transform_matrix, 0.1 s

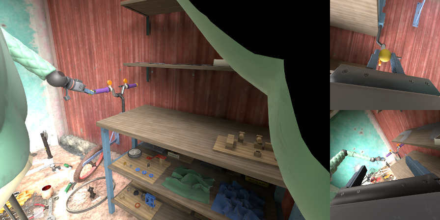R 741 -53 1305, 3 100 -7, 94 -5 -33, 110. L 582 745 982, 86 17 -48, -20 98 -1, 32. Base. Camera 153 -271 1183, 72 63 -29, 66 -75 3
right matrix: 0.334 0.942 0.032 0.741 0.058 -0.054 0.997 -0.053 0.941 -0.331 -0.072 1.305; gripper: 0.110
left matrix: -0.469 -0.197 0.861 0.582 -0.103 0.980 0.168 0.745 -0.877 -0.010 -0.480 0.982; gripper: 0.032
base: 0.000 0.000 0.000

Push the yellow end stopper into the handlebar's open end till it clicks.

right matrix: 0.332 0.943 0.032 0.740 0.056 -0.054 0.997 -0.053 0.941 -0.330 -0.071 1.305
left matrix: -0.468 -0.197 0.861 0.590 -0.103 0.980 0.168 0.747 -0.878 -0.010 -0.479 0.982; gripper: 0.023
